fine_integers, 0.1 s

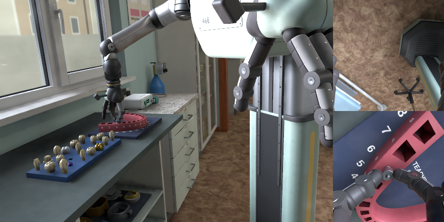R 297 -556 72, 1 -5 -100, 27 -96 5, 11, tips 0 -16 144, 23 79 145, 0 13 146, -23 79 145. L 353 433 312, 0 0 -100, 0 -100 0, 126, tips 0 76 145, 23 -74 147, 0 -74 147, -23 -74 147. Base. Camera 613 668 403, -41 -88 -24, -90 43 -7
29723,-55631,7231,30571,4257,24,1106,0,-1594,14421,2303,7855,14500,0,1282,14588,-2303,7854,14500,35333,43311,31247,31411,2,-31,12610,0,7574,14486,2303,-7409,14653,0,-7409,14653,-2303,-7409,14653,0,0,0

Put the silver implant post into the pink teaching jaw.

29740,-55788,7411,30234,5877,-49,0,0,-1547,14372,2303,7828,14514,0,1183,14538,-2303,7828,14513,35328,43319,31232,31405,6,-26,12610,0,7574,14486,2303,-7410,14652,0,-7410,14652,-2303,-7410,14652,-5,13,4
